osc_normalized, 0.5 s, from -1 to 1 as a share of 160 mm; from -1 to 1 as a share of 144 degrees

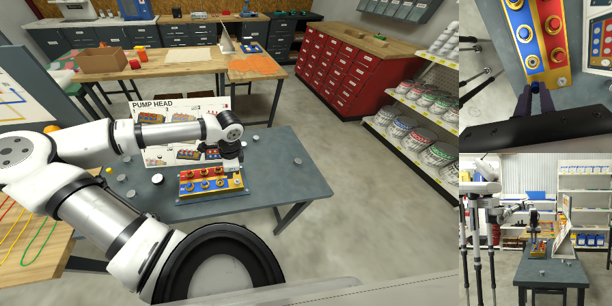R 556 -48 125, 0 -1 -100, 100 1 0, 16. Base. Head -7 50. Camera 247 -9 606, 64 -8 -76, -12 -99 0

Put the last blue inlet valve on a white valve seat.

[0.021, 0.223, -0.042, 0.002, -0.001, 0.000, 0.82, 0.000, 0.000, 0.000, 0.000, 0.000]
